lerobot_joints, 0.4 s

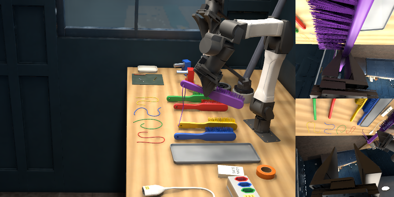R joints 68 8 54 83 106 44, 213 27 312, 46 40 -79, -39 90 22, 45. L joints -18 -8 95 74 68 -45, 332 349 201, 40 -27 -88, 53 85 -2, 12. Camera 918 1693 812, -24 -88 -40, -97 25 4
{"right_j1.pos": 68.0, "right_j2.pos": 8.5, "right_j3.pos": 53.9, "right_j4.pos": 83.3, "right_j5.pos": 106.4, "right_j6.pos": 43.6, "right_grip.pos": 60, "left_j1.pos": -17.5, "left_j2.pos": -8.1, "left_j3.pos": 94.6, "left_j4.pos": 74.4, "left_j5.pos": 67.8, "left_j6.pos": -45.4, "left_grip.pos": 15}

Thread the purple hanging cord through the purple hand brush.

{"right_j1.pos": 68.0, "right_j2.pos": 8.5, "right_j3.pos": 53.9, "right_j4.pos": 83.3, "right_j5.pos": 106.4, "right_j6.pos": 43.6, "right_grip.pos": 60, "left_j1.pos": -26.1, "left_j2.pos": -0.5, "left_j3.pos": 97.5, "left_j4.pos": 66.2, "left_j5.pos": 75.4, "left_j6.pos": -41.7, "left_grip.pos": 2}
